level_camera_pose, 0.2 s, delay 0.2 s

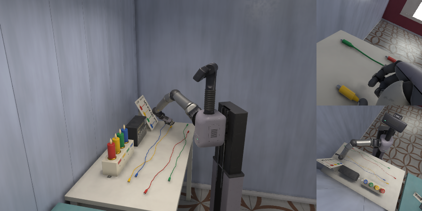R 98 843 2012, 15 89 42, 94 0 -34, 14, tips 14 21 90, 15 58 91, 5 37 63, -9 33 56. Base. Camera 881, 0 31 95, 100 1 0
R524711753515589542594500466014t500500500i500500500m500500500r500500500 B500500500

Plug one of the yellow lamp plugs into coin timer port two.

R525711753515589543594500466014
